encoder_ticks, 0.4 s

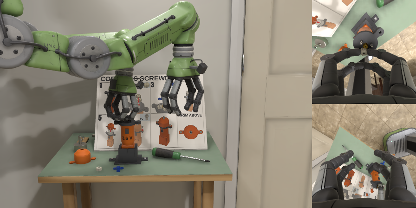R joints 20 1 64 49 118 150 -64, 521 -358 210, 0 0 -100, -95 32 0, 48, tips 18 -32 147, 18 32 147, -18 32 147, -18 -32 147. L joints -37 31 41 21 140 126 -107, 491 -136 145, -17 2 -99, -17 -99 1, 11, tips 18 13 130, 18 -14 130, -18 -6 130, -18 6 130. Torso joints 752. Base. Camera -253 -808 418, 80 56 -21, 57 -82 -1
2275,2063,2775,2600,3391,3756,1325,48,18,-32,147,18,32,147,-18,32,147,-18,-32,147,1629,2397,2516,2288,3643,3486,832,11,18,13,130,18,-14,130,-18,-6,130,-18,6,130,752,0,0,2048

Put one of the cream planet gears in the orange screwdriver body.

2275,2063,2776,2600,3391,3756,1325,48,18,-32,147,18,32,147,-18,32,147,-18,-32,147,1629,2397,2506,2292,3649,3475,837,0,18,10,129,18,-10,128,-18,-3,128,-18,3,128,752,0,0,2048
